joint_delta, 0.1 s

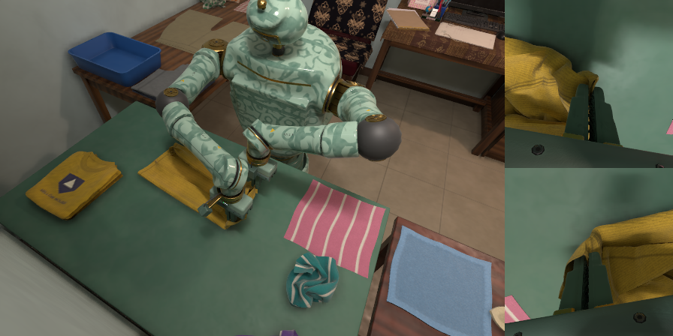R joints 110 -5 -95 68 -119 104 44, 551 80 829, 0 0 -100, -8 -100 0, 3. L joints 133 24 -117 127 121 -76 112, 407 81 830, 1 0 -100, 8 100 0, 4. Torso joints 168. Base. Camera 886 308 1541, -57 -29 -77, -49 87 3

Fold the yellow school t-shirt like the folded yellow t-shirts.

R523554507564509515503502 L520457527470552492505496 B500500500
